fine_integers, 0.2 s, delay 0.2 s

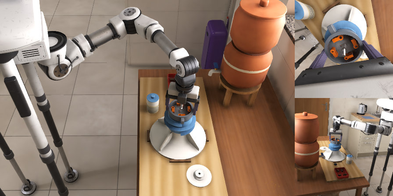R 687 -246 202, 0 1 -100, 86 -50 -1, 99. Camera 326 -967 1078, 20 67 -72, 96 -29 1
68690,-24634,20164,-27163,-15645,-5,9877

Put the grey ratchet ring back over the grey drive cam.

68784,-24659,19764,-27190,-15635,-25,9097
